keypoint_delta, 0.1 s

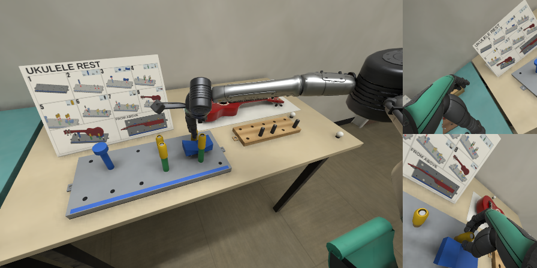R -11 384 424, 8 100 -1, -18 2 98, 18, tips 15 28 125, 24 59 125, 6 62 126, -10 43 56, -22 42 51. L -527 148 139, 1 100 0, 34 0 -94, 96, tips 15 12 123, 21 -106 124, 4 -106 125, -13 -107 122, -28 -104 102. Base. Head -20 36. Camera 473, 3 68 73, 100 -4 0

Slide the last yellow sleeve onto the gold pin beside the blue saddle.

R500497500501501496500501505t500499500i500503500m500502500r500500500l501499501 L500500500 B500500500
